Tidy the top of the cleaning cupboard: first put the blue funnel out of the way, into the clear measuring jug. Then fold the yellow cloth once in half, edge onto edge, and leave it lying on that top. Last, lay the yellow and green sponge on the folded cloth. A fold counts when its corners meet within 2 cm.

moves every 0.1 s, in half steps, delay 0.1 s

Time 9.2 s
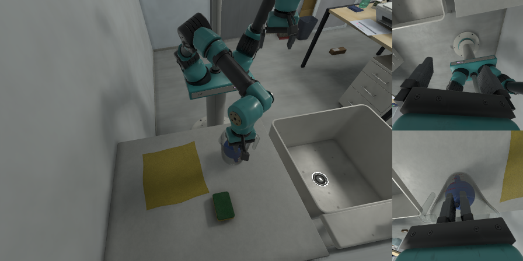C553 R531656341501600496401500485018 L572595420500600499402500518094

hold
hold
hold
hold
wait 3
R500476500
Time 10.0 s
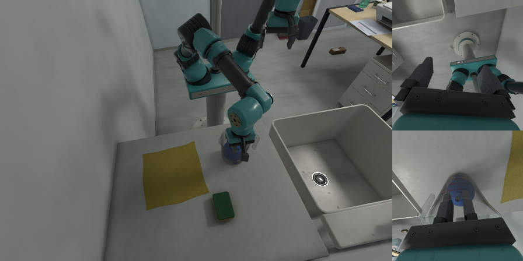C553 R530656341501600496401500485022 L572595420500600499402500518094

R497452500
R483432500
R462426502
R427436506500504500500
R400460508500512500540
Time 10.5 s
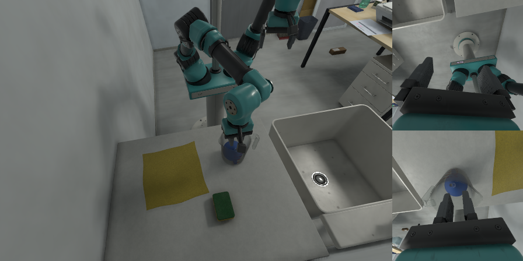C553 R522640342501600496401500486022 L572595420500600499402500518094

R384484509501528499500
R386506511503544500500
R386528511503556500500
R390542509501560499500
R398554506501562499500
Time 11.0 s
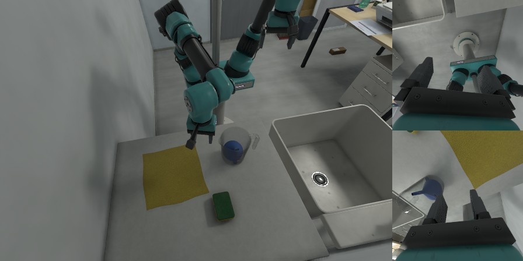C553 R491643345500600497404501528059 L572595420500600499402500518094

R402564508503566500500
R411576508503566500500
R419582508501566499500
R429590506501564499500
R439592505500560500500
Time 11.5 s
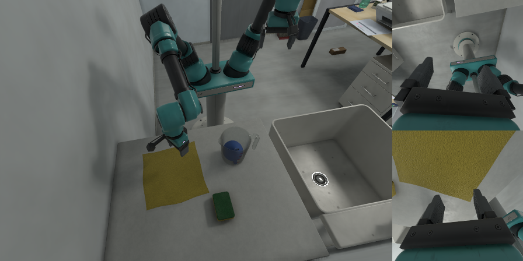C553 R467664347500600499439501579062 L572595420500600499402500518094

R453588505500558500500
R466574503501552499500
R477554503501538499500
R486538500500522500500
R492524500
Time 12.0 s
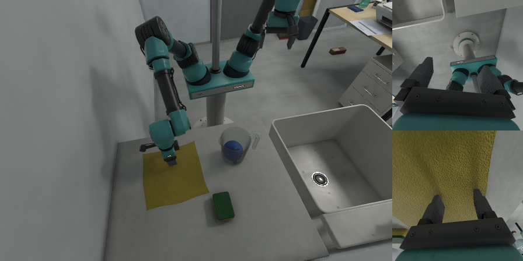C553 R458682348500600500476500597062 L572595420500600499402500518094

R493520501500502500500
R497510500
hold
hold
R494508517 L483514486500482500460
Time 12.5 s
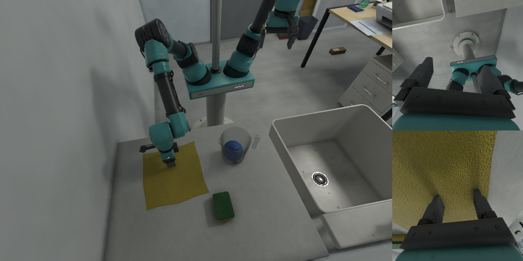C553 R457684348500600500477500597062 L572595420500600499402500518094

R492506534 L463528472500462500460
R489504548 L445542457500452500460
R491504555 L433552445500448500460
R489506551 L422562437500446500468
R493504541 L416566434500442500500
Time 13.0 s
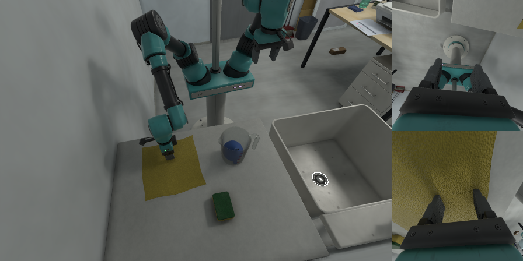C553 R455684360500600500477500597062 L556607408500600499403500474052

R496498524 L415566433500440500500
R497490509 L416566431500440500500
R497474500 L417564433500438500500
R496458493500500500476 L416566431497436500500
R480452478 L417564433497438500500
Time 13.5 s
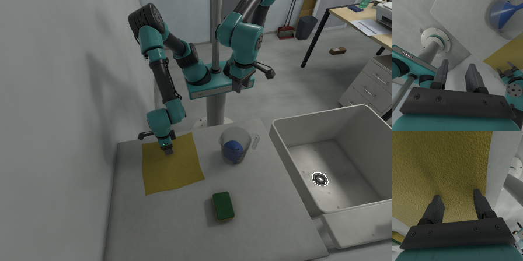C553 R454678362500600500477500597060 L533625389500600500434500425038

R460452458 L415566433500438500500
R443472441 L416566434500440500500
R432492427 L416568431499438501500
R429504427 L417572433499440501500
R436504434 L419574434499444499500
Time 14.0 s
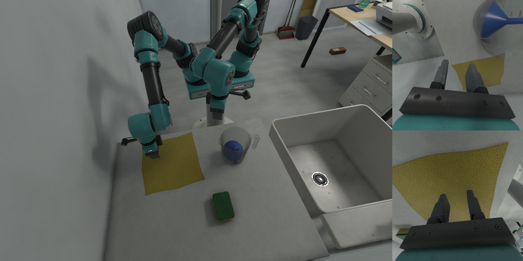C553 R438672346501600500477500597038 L510643371500600500487500401038

R450504448 L423578438499450499500
R463504461 L427582440499456501500
R479502479 L433584445499468501500
L443580452500480500500
L456568462497492500500
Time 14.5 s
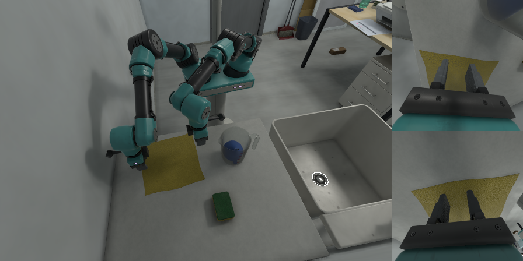C553 R429673338500600500477500597038 L491665356500600500523500403038

L467558473496498501500
L483530486
L494512494
hold
hold
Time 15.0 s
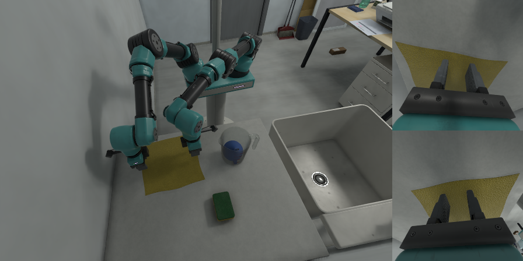C553 R430673338500600500477500597038 L487673352500600499524499403038

R496520504 L503518500
R489540509 L506538503
R489548509 L506544503503500500500
R494540506 L501534501
R497532503 L500528500501500499500
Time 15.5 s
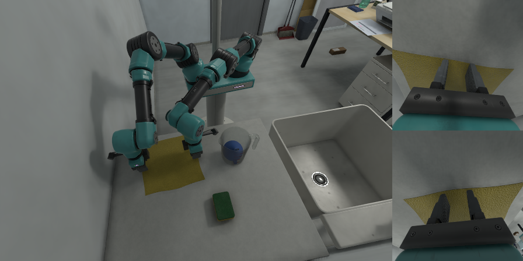C553 R428682339500600500477500597038 L487681352499600500524500403038

R500522500 L500520503
hold
R500508500 L500510500
hold
hold
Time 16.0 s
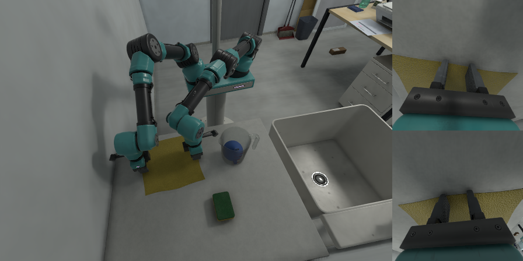C553 R428684339500600500477500597038 L487682352500600499524500403038

R501508499500500500492 L500510500500500500492
hold
hold
R500508500
R500508500500500500492 L500510500501500499492
R500510500 L500508500
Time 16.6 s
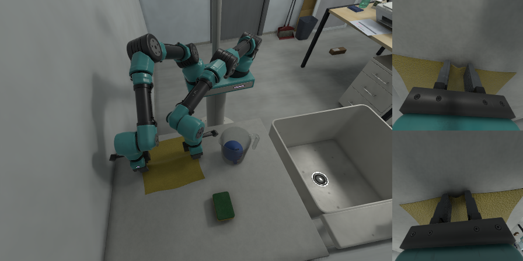C553 R428684339500600500477500597027 L487682352500600499524499403027

R501510499500500500492 L500508500501500499491
hold
R500508500
hold
R500508500500500500493 L499508501500500500494
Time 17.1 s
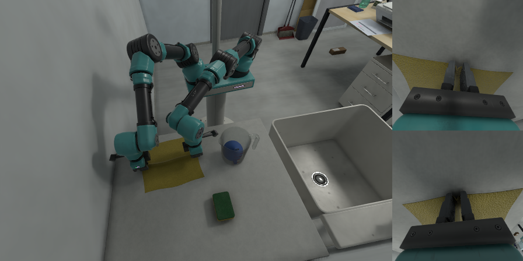C553 R428684339500600500477500597015 L487682352500600500524500403015

hold
hold
hold
R500508500500500500495 L500508500503500500495
R500506500
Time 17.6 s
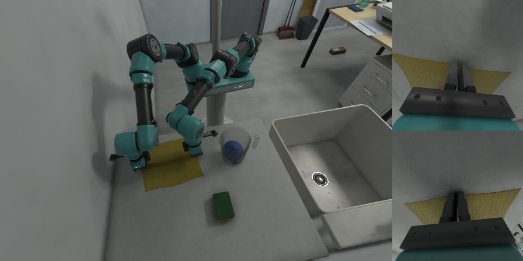C553 R428684339500600500477500597003 L487682352500600500524500403003

L501506501500500500500
hold
hold
hold
R501484496 L500484497496500499500
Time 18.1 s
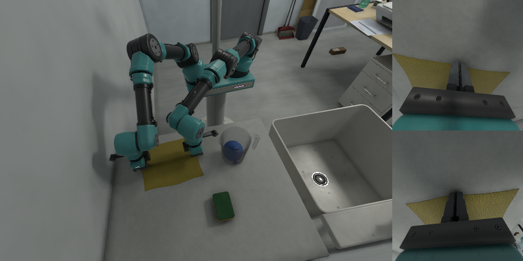C553 R428684339500600500477500597003 L487682352500600500524500403003

R503458491 L501458493489500497500
R506434483497498500500 L506434483480500494500
R507424473 L507422470474500492500
R508424460496500499500 L510424459469500492500
R512430450493500499500 L512430450463500492500
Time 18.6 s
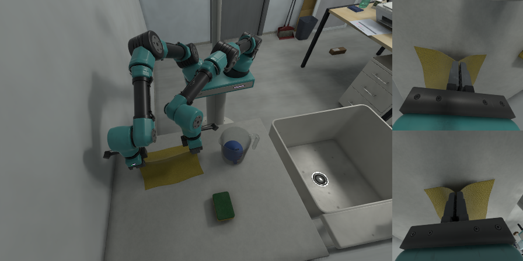C553 R429667333500600498476502597003 L489666346505598480524480405003

R514432443491500497500 L514434443459502490500
R514440446489500497500 L511442446462502490500
R507460476489500497500 L504458476
R496482513489500497500 L496480513501500501500
R486506548489500497500 L488508547525498505500
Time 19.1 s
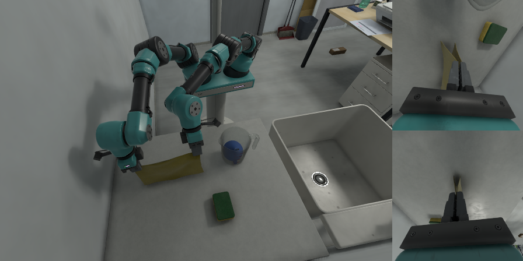C553 R431654325503599489476512596003 L491653338510591459521458412003

R482528569489500497500 L484528568541498510500
R481538574491500497500 L482538572534500508500
R484542568493500499500 L485542569518500504500
R482548567494500497500 L485548572507500501500
R484552565496500499500 L484552568500500500500
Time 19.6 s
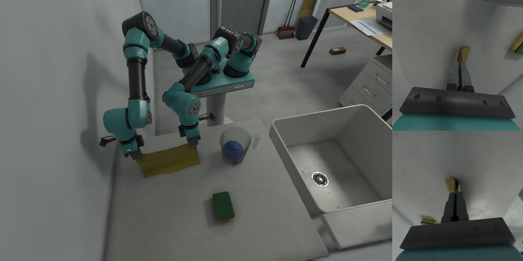C553 R426665344505598481476520595003 L486663357505598480524480405003

R483558562 L485558564
R486560557 L488560558
R488554547 L490554547
R492538534500502500514 L492538534500500500514
R494522520 L496522521
